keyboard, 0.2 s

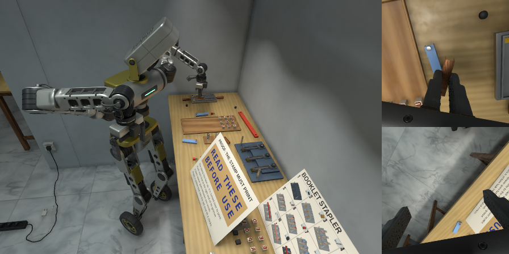R -195 589 609, 0 100 0, 54 0 84, 110. L 94 863 1431, -1 100 0, 25 0 97, 12. Base. Camera 1009, 2 63 78, 100 -4 0

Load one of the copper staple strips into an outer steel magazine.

L> d16 r11 s21 q1 x3
